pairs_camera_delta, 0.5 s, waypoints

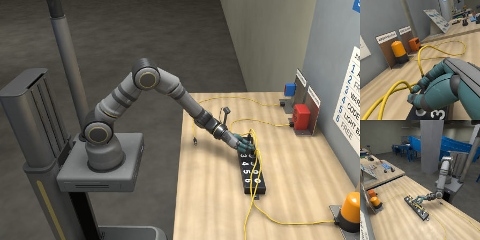R 269 104 1093, 92 34 18, -2 51 -86, 0, tips 13 29 104, 14 47 105, 5 37 57. Base. Camera 773, -4 -83 -55

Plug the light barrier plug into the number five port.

position x=+0 y=+0 z=+0 rotation rx=-0.1 ry=-0.1 rz=-0.2 grip=+9 thumb thumb_x=+0 thumb_y=-5 thumb_z=+0 index index_x=-1 index_y=+8 index_z=+0 middle middle_x=+0 middle_y=+0 middle_z=+1 | base forward=+0 left=+0 turn_left=+0.0
